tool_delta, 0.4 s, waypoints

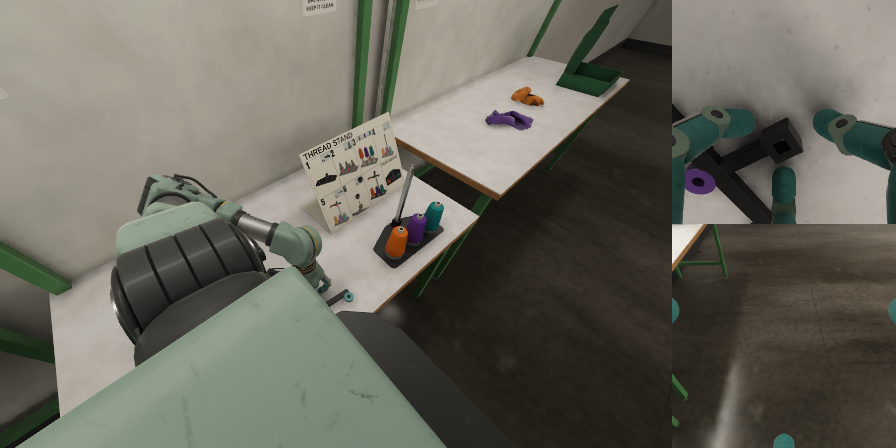R 639 221 -156, 74 34 58, 40 47 -79, 142, tips 0 -82 147, 71 41 147, -71 41 147. L -80 693 323, 0 100 0, -56 0 83, 46, tips 0 31 147, 27 -15 146, -27 -16 147. Base. Head 50 50. Camera 712, 0 77 64, 100 0 0

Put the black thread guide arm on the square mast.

R500500500500500500500t500500500 L500500505500500500498t500498500i498501500m502501500 B500500500
